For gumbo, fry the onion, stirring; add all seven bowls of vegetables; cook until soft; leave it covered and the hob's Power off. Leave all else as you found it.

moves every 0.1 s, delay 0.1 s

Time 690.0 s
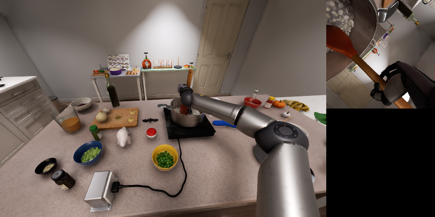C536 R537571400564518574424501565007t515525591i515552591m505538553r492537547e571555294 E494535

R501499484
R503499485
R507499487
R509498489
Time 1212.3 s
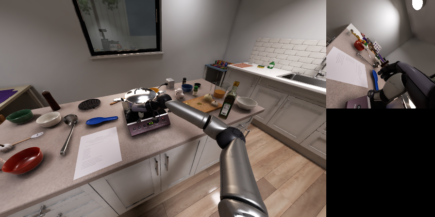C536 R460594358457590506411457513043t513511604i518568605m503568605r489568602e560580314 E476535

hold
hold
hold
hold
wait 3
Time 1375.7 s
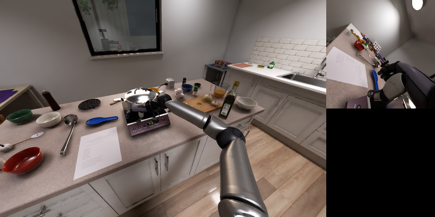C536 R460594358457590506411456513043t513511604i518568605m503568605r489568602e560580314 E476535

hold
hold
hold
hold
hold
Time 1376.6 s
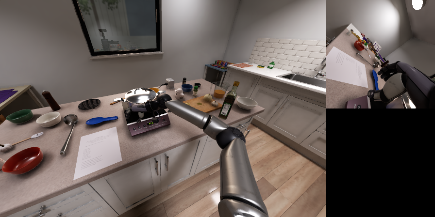C536 R460594358457590506411457513043t513511604i518568605m503568605r489568602e560580314 E476535

hold
hold
hold
hold
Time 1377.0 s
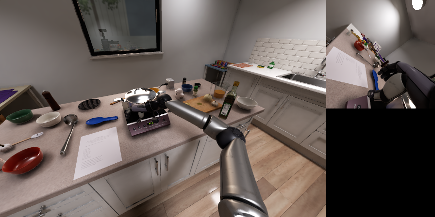C536 R460594358457590506411457513043t513511604i518568605m503568605r489568602e560580314 E476535

hold
hold
hold
hold
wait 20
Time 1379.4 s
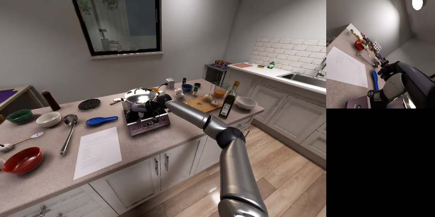C536 R460594358457590506411457513043t513511604i518568605m503568605r489568602e560580314 E476535

hold
hold
hold
hold
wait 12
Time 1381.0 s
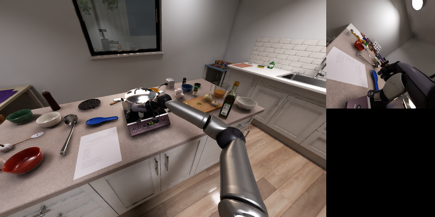C536 R460594358457590506411457513043t513511604i518568605m503568605r489568602e560580314 E476535

hold
hold
hold
hold
hold
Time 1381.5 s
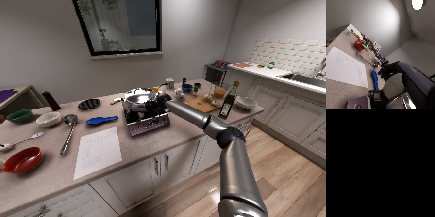C536 R460594358457590506411456513043t513511604i518568605m503568605r489568602e560580314 E476535

hold
hold
hold
hold
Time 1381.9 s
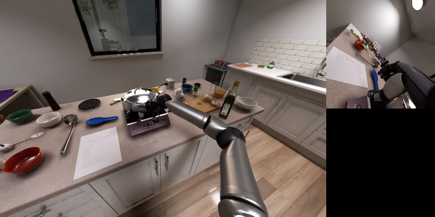C536 R460594358457590506411457513043t513511604i518568605m503568605r489568602e560580314 E476535

hold
hold
hold
hold
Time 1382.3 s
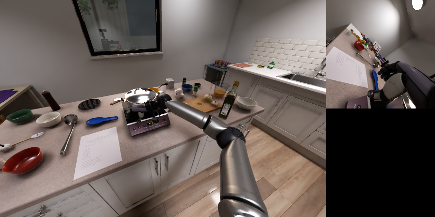C536 R460594358457590506411457513043t513511604i518568605m503568605r489568602e560580314 E476535

hold
hold
hold
hold
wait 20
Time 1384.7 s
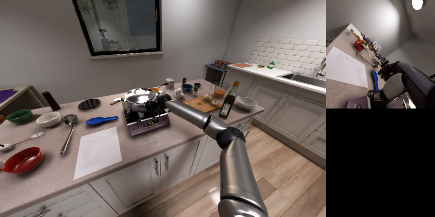C536 R460594358457590506411456513043t513511604i518568605m503568605r489568602e560580314 E476535

hold
hold
hold
hold
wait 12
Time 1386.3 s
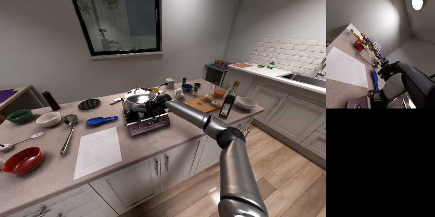C536 R460594358457590506411456513043t513511604i518568605m503568605r489568602e560580314 E476535

hold
hold
hold
hold
hold
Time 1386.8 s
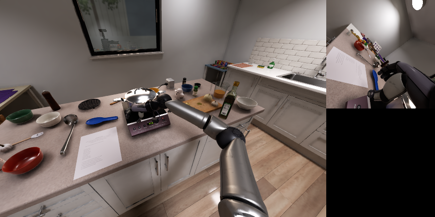C536 R460594358457590506411456513043t513511604i518568605m503568605r489568602e560580314 E476535

hold
hold
hold
hold
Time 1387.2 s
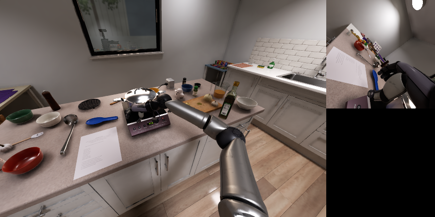C536 R460594358457590506411456513043t513511604i518568605m503568605r489568602e560580314 E476535

hold
hold
hold
hold
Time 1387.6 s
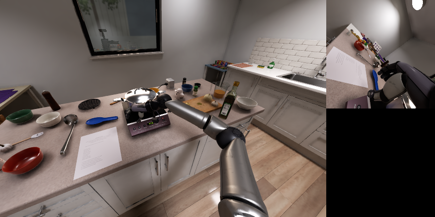C536 R460594358457590506411456513043t513511604i518568605m503568605r489568602e560580314 E476535

hold
hold
hold
hold
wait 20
